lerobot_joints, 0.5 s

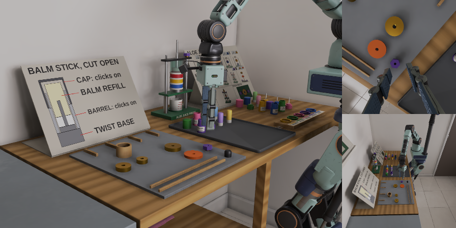R joints -54 46 12 94 -13 41 18, 280 473 102, 0 0 -100, 81 -59 0, 39. Torso joints 384. Base. Camera -426 1430 441, 65 -72 -26, -74 -67 1
{"j1.pos": -53.8, "j2.pos": 46.3, "j3.pos": 11.6, "j4.pos": 93.8, "j5.pos": -12.8, "j6.pos": 41.0, "j7.pos": 17.6, "grip.pos": 29, "t1.pos": 384.3, "forward.pos": 0.0, "left.pos": 0.0, "turn_left.pos": 0.0}

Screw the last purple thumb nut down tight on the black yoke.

{"j1.pos": -54.8, "j2.pos": 50.9, "j3.pos": 12.1, "j4.pos": 92.8, "j5.pos": -15.1, "j6.pos": 37.4, "j7.pos": 14.5, "grip.pos": 28, "t1.pos": 384.4, "forward.pos": 0.1, "left.pos": 0.1, "turn_left.pos": 0.0}
